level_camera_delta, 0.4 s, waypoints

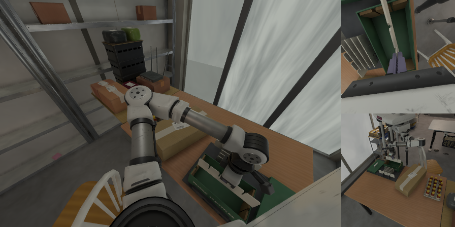R 220 495 170, -1 100 1, -68 0 -74, 2. Base. Head -21 41. Camera 669, 0 66 75, 100 0 0

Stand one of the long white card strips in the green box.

R494506493499500500499 B500500500 E501500
